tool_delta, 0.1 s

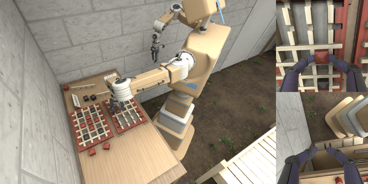R 157 737 1100, 0 100 0, 28 0 -96, 20, tips 0 -19 146, 0 18 147. L -141 861 623, 0 100 1, -89 0 -47, 29, tips 0 23 146, 0 -23 146. Base. Camera 1718, 1 73 69, 100 -1 0

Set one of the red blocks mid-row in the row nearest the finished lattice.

R500500500500500500501t500500500i500500500 L500500500500500500504t500503500i500497500 B500500500
